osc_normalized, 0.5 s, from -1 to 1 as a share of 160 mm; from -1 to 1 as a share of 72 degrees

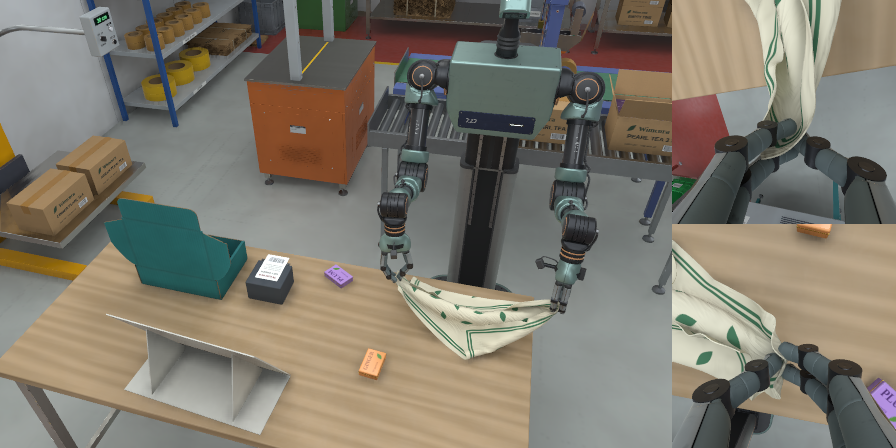R 561 -217 143, 17 8 -98, 21 -98 -4, 0, tips 0 -11 145, 12 3 146, -12 4 147. L 600 236 162, 32 -3 -95, -92 23 -32, 0, tips 0 15 144, 12 3 146, -12 7 144. Base. Camera 1754 1 1297, -75 -25 -62, -29 96 -4

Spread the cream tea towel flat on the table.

[-0.058, -0.097, 0.729, 0.042, -0.206, 0.064, 1.00, 0.000, 0.000, 0.000, 0.000, 0.000, 0.000, 0.000, 0.000, 0.000, -0.208, 0.028, 0.624, -0.350, -0.019, 0.573, 1.00, 0.000, 0.000, 0.000, 0.000, 0.000, 0.000, 0.000, 0.000, 0.000, 0.000, 0.000, 0.000]
